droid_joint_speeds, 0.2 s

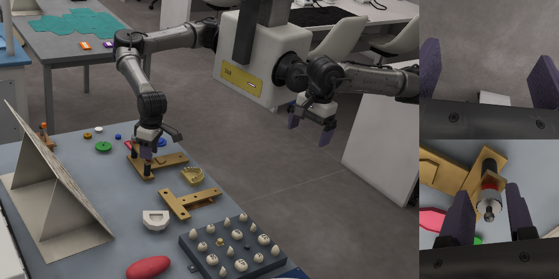R joints 89 8 -100 83 -89 80 135, 529 45 107, 0 0 -100, 87 49 0, 35. L joints 19 108 -1 118 114 -98 26, 333 474 346, 0 0 -100, 0 -100 0, 94. Torso joints 345. Base. Camera 1318 1039 948, -63 -58 -52, -73 67 13

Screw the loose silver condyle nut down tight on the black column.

[-0.01, 0.00, 0.02, 0.00, -0.02, 0.02, -1.95, 0.63, 0.00, 0.00, 0.00, 0.00, 0.00, 0.00, 0.00, 0.00, 0.000, 0.000, 0.000, 0.00]
